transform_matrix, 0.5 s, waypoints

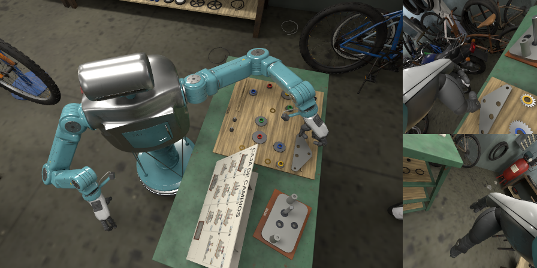R 425 -226 17, -10 0 -100, 100 0 -10, 96, tips 15 -12 123, 21 106 124, 4 106 125. L 413 623 168, 4 1 -100, -83 -55 -4, 13, tips 17 -27 107, 17 -67 108, 6 -44 74. Base. Camera 740 138 1026, -49 8 -87, 26 96 -6
right matrix: 0.000 0.995 -0.097 0.425 1.000 0.000 0.001 -0.226 0.001 -0.097 -0.995 0.017; gripper: 0.096; thumb: 0.015 -0.012 0.123; index: 0.021 0.106 0.124; middle: 0.004 0.106 0.125
left matrix: 0.551 -0.834 0.043 0.413 -0.835 -0.551 0.005 0.623 0.019 -0.039 -0.999 0.168; gripper: 0.013; thumb: 0.017 -0.027 0.107; index: 0.017 -0.067 0.108; middle: 0.006 -0.044 0.074
base: 0.000 0.000 0.000

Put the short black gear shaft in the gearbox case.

right matrix: 0.000 0.995 -0.095 0.425 1.000 0.000 0.001 -0.226 0.001 -0.095 -0.995 0.017
left matrix: 0.446 -0.895 0.026 0.254 -0.895 -0.446 0.009 0.748 0.003 -0.027 -1.000 0.156; thumb: 0.017 -0.028 0.107; middle: 0.006 -0.043 0.074
